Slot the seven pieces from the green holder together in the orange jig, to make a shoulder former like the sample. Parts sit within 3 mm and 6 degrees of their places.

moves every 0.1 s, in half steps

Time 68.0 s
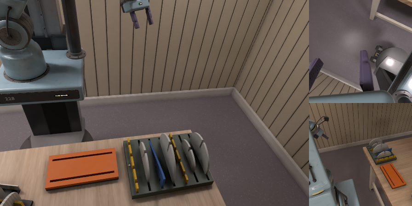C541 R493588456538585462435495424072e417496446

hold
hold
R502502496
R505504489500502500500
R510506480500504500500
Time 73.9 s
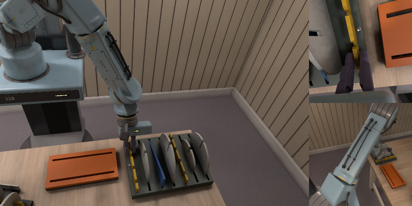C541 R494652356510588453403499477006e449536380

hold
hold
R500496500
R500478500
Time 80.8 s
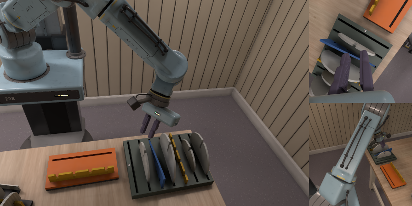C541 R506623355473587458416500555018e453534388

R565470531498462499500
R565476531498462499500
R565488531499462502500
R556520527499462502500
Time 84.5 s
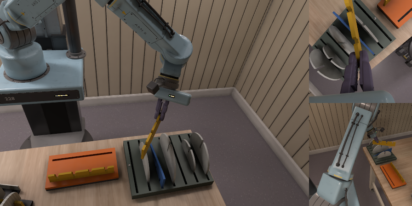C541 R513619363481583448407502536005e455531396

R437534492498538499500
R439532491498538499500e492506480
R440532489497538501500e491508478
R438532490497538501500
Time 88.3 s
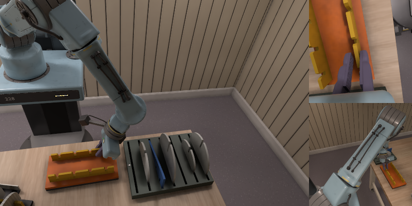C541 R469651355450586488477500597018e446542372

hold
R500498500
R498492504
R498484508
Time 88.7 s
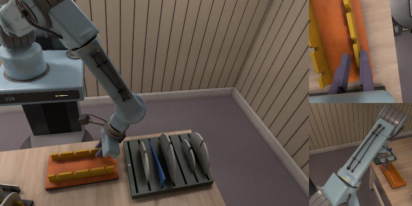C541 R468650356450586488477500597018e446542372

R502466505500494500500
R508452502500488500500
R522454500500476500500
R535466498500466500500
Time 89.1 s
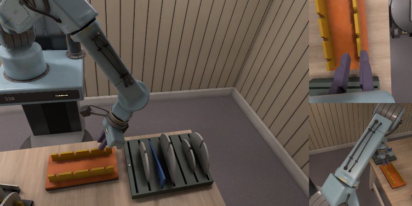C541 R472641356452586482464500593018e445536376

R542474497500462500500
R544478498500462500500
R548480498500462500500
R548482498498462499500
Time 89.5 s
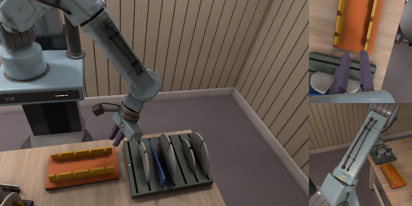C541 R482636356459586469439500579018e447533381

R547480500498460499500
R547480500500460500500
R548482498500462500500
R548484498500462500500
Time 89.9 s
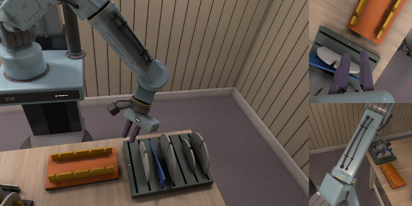C541 R492632355470586458419500558018e449532385

R549484501500462500500
R547484500498462499500
R549484501498460499500e503498504
R549484501500462500500
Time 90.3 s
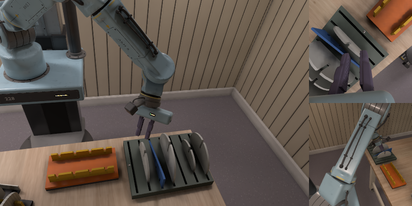C541 R503629356483585451405500532018e450531387

R550486499500462500500
R552488500500460500500
R553490502500462500500
R553494502500462500500
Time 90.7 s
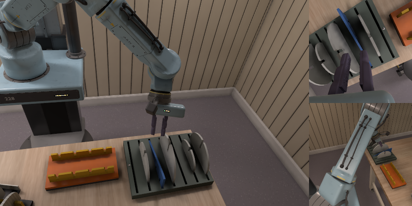C541 R514626356497585448400499503018e451532387

R551502502500462500500
R546512501498462499500
R531532500498472499500
R515550501501480498500
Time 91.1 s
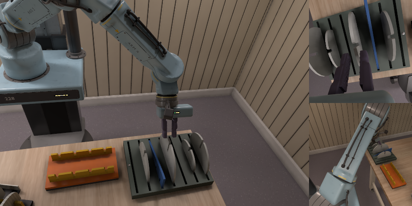C541 R523631356510585449402498479018e454536386

R504548500
R500532500500498500500
R500516500
R498506499
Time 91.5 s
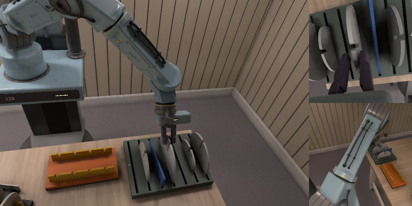C541 R523637356511585449403499476018e456540385

hold
hold
R504500500500500500494
R508502502500500500482
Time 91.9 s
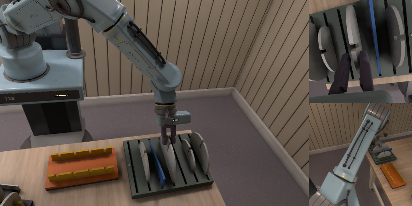C541 R524637356511585449403499476014e456540385

hold
R502500501
hold
R500496500
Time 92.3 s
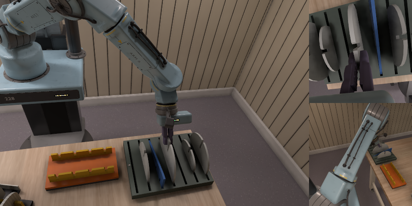C541 R524638356511585449403499476005e457541385

R500476500e488490496
R498452499
R490424497
R479406498
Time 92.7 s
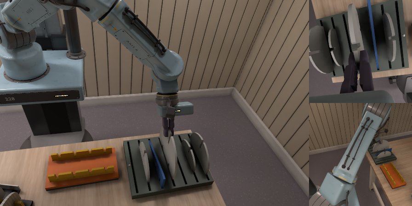C541 R523625356512585449403499476005e452535386

R450412492
R421434487
R403454484
R394476484
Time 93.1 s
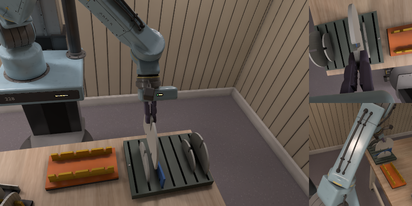C541 R505612353512585449403499476005e438520388

R390496482e428454496
R391506480
R391512480
R390516482
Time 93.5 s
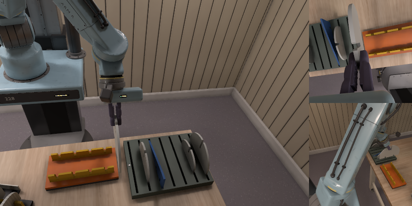C541 R481613349511585449403499476005e423510388

R390520482
R390520482
R392522483
R395524482
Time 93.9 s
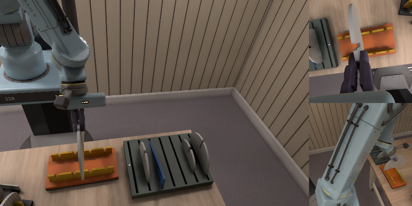C541 R457618345511586449403499476005e412506389

R403526484
R417524486
R448524491
R478524495
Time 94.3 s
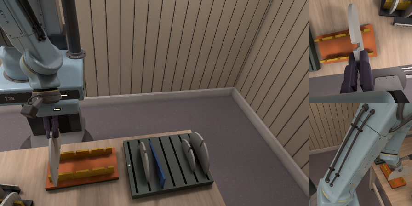C541 R442623343511586450403499477005e404506385

R493514496
R498504499
hold
hold
R499510502
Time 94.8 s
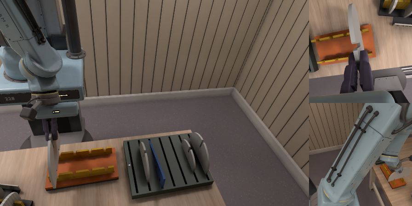C541 R441624343511586450403499477005e404507383

R499518502
R499522502
R499522502
R498526499
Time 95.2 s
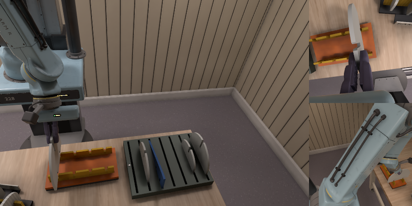C541 R441629343511586449403499477005e405510379

R498530499
R500526500501500498500
R500518500
hold
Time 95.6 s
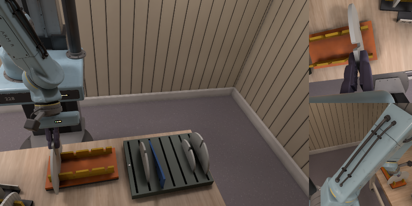C541 R441634343511586450403499477005e406514373

R502502501
hold
R500500500
hold
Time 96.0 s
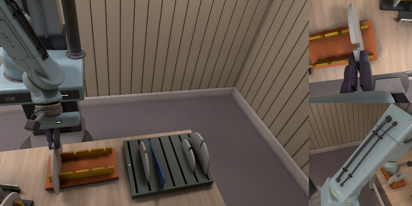C541 R441634343512586450403499477005e406515373

hold
R500500500500500500512
hold
hold
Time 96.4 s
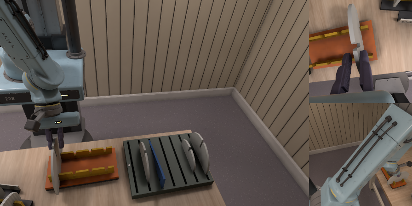C541 R441634343512586450403499477018e406515373

hold
hold
R496494500
R492484498
R494462499
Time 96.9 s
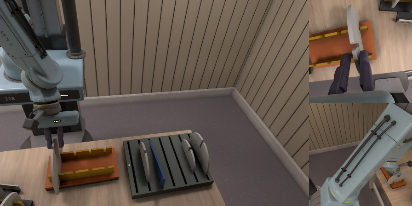C541 R440633343512586450403499477018e405513374

R504440500
R530428507499500502500e504454574
R560430511
R585448514
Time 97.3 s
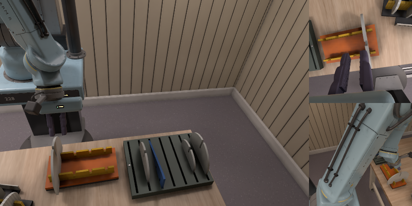C541 R446619344511586449403499477018e405504389

R599466517
R603482519500500500500
R604492520498500499500
R604498520
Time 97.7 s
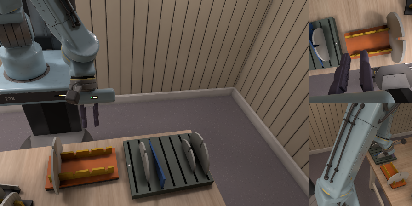C541 R469614348511585449403499476018e416506391

R604502520
R603504519
R604508520
R604510520498500499500e565544488
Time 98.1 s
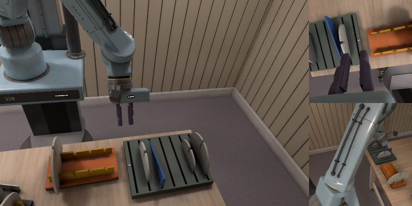C541 R492615352511585449403499476018e429513389

R604512520
R604514517
R604514517
R604518517
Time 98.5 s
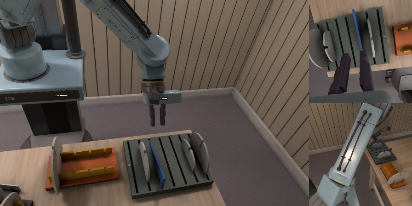C541 R515617356511585448403499476018e445525389

R601520518498500499500
R601524518
R601530518
R594542515
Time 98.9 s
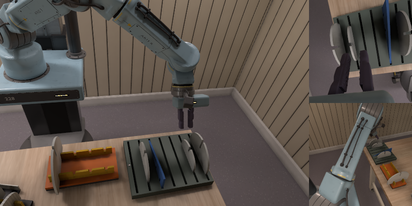C541 R537623360511584448403499477018e460540392

R585554514498500499500e563594517
R558566510
R528572503
R507558499
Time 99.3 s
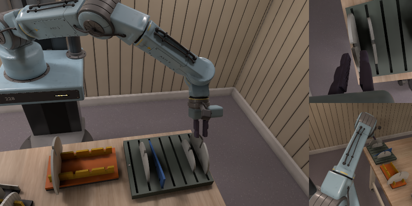C541 R550636363511584447403498477018e471557395

R503538499
R501516498
hold
R498500499
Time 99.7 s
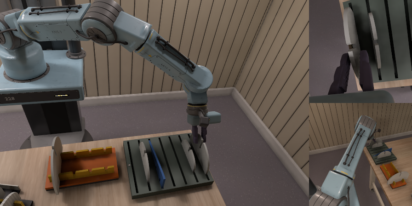C541 R550641363512584447403499476018e472560395

hold
R500500500500500500494
R506498501
R512496504500498500482
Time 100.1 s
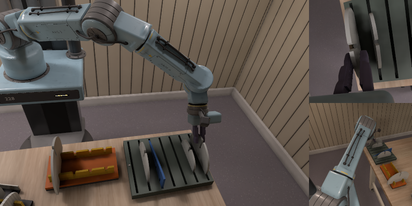C541 R551641363512584447403499476010e472561395

R510498503
hold
hold
R500496500
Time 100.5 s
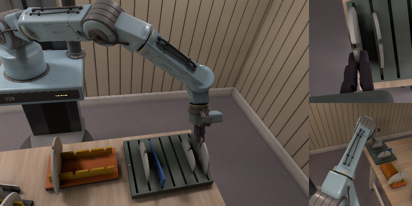C541 R552641363512584447403499475005e473561395

R500480500
R500458500
R494432499
R483412498
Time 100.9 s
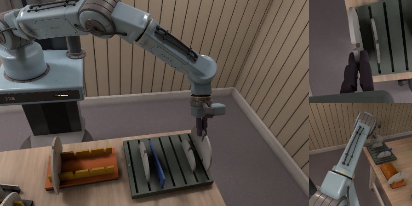C541 R551630363513584447403499475005e471556396

R456414493
R431428489e440412480
R412450484e431414476
R403470484e428422479
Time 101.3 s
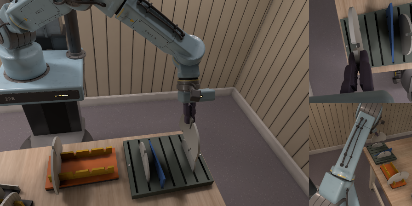C541 R535616360513584447403499476005e459537393

R398486484e430430482
R397496481e434440484
R396504480e437448488
R396508483e439454491
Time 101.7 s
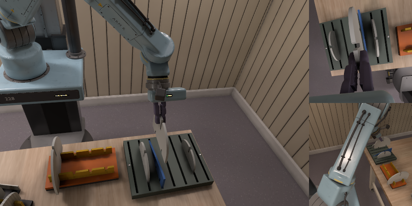C541 R512615356512584447403499476005e444523389

R396512483e443460493
R397514481e446464495
R396516480e447468498
R395516482e449470498
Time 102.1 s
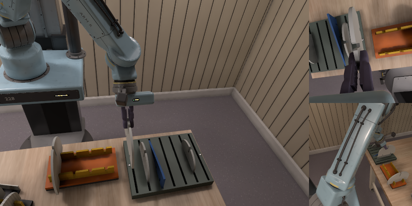C541 R490618352512584447403499476005e432515388

R396518483e452474498
R397518481e454480494
R397518481
R399520482
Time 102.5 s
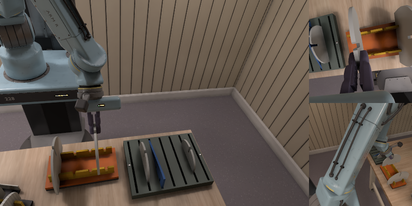C541 R467622348512584447403499476005e421510387

R409522485
R421522487
R451522490
R478522495
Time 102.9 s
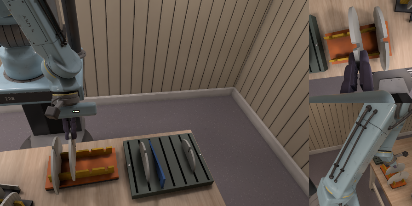C541 R453627346512584448403499476005e414510383

R495514497
hold
R499500502
hold
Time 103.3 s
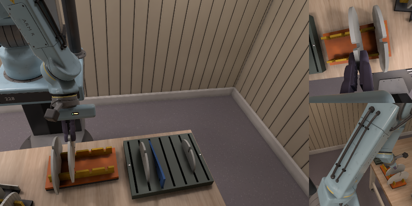C541 R452628346512584448403499476005e414511382

hold
R501506498
R501514498
R500520500
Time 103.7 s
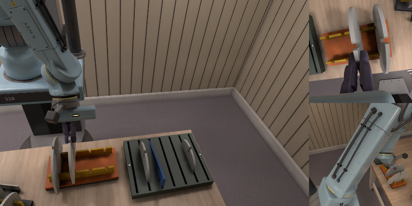C541 R452630345512584448403499476005e415512380

R500522500
R500526500
R498530499
R498526499
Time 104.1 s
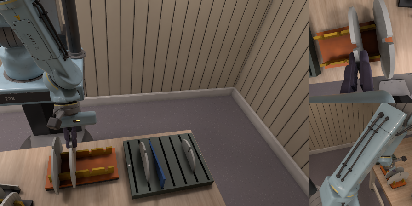C541 R452636345512584448403499476005e417516375

R500518500500502500500
R500510500
R500504500
hold
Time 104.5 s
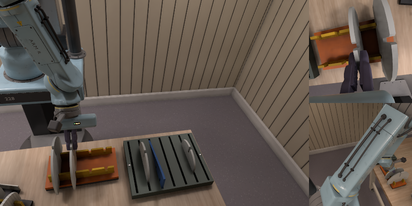C541 R452638345511584447403499477005e418518373

hold
R500502500500500500512
hold
hold
hold
